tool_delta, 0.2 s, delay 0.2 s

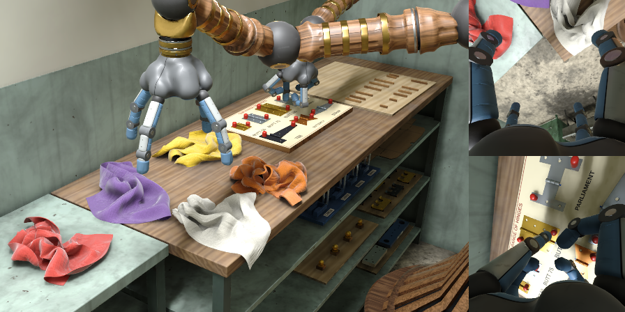R 188 681 1905, -19 90 39, 39 44 -81, 14, tips 0 0 179, 34 0 132, 0 34 132, -34 0 132. L -99 487 1080, 0 100 0, 49 0 87, 195, tips 0 110 179, 110 0 179, 0 -110 179, -110 0 179. Base. Camera 746, 1 43 90, 100 -2 0

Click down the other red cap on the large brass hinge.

R442473511500500500501t500500499i501500500m500500501r500500500 L500500501 B500500500
